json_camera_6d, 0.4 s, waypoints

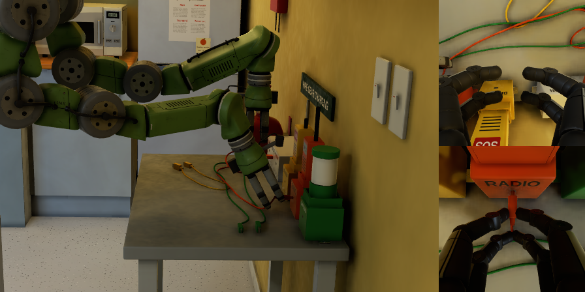R 127 126 1559, 46 84 27, 9 26 -96, 4, tips 19 -9 145, 18 11 145, -18 5 147, -18 -4 146. L 95 -11 1696, -4 97 26, 3 -26 97, 24, tips 18 20 131, 18 -20 131, -18 -20 131, -18 20 131. Base. Camera 552, 3 -97 -26
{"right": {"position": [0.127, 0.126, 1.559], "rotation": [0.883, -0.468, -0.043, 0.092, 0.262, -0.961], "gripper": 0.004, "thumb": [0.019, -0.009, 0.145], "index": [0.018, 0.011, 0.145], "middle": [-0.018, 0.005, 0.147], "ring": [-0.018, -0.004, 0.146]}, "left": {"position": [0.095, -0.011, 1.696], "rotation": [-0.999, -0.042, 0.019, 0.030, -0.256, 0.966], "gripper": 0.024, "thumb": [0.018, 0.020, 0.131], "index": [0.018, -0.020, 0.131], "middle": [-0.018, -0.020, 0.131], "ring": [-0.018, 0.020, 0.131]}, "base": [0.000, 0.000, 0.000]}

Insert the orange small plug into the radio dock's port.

{"right": {"position": [0.131, 0.126, 1.559], "rotation": [0.882, -0.469, -0.044, 0.092, 0.263, -0.961], "gripper": 0.000, "thumb": [0.019, 0.030, 0.116], "index": [0.018, -0.040, 0.099], "middle": [-0.018, -0.046, 0.093], "ring": [-0.018, 0.046, 0.094]}, "left": {"position": [0.095, -0.011, 1.696], "rotation": [-0.999, -0.043, 0.019, 0.030, -0.256, 0.966], "gripper": 0.024, "thumb": [0.018, 0.020, 0.131], "index": [0.018, -0.020, 0.130], "middle": [-0.018, -0.020, 0.131], "ring": [-0.018, 0.019, 0.131]}, "base": [0.000, 0.000, 0.000]}
